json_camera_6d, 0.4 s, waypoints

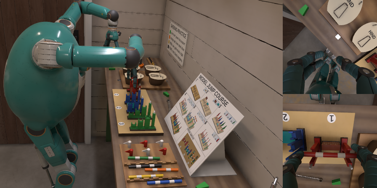R -53 -78 1503, -9 90 42, -23 -43 87, 116, tips 0 -69 146, 12 57 149, -12 70 146. L -192 -266 1695, -8 90 43, 80 31 -51, 28, tips 0 23 145, 12 -22 146, -12 -22 147. Base. Camera 685, 9 -90 -42
{"right": {"position": [-0.053, -0.078, 1.503], "rotation": [-0.968, 0.020, -0.251, -0.235, -0.432, 0.871], "gripper": 0.116, "thumb": [0.000, -0.069, 0.146], "index": [0.012, 0.057, 0.149], "middle": [-0.012, 0.070, 0.146]}, "left": {"position": [-0.192, -0.266, 1.695], "rotation": [0.594, -0.300, 0.746, 0.800, 0.313, -0.512], "gripper": 0.028, "thumb": [0.000, 0.023, 0.145], "index": [0.012, -0.022, 0.146], "middle": [-0.012, -0.022, 0.147]}, "base": [0.000, 0.000, 0.000]}

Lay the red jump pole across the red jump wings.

{"right": {"position": [-0.052, -0.077, 1.506], "rotation": [-0.965, 0.021, -0.260, -0.244, -0.424, 0.872], "gripper": 0.101, "thumb": [0.000, -0.060, 0.148], "index": [0.012, 0.058, 0.149], "middle": [-0.012, 0.055, 0.150]}, "left": {"position": [-0.192, -0.266, 1.695], "rotation": [0.594, -0.300, 0.746, 0.800, 0.313, -0.512], "gripper": 0.028, "thumb": [0.000, 0.024, 0.145], "index": [0.012, -0.022, 0.146], "middle": [-0.012, -0.022, 0.147]}, "base": [0.000, 0.000, 0.000]}
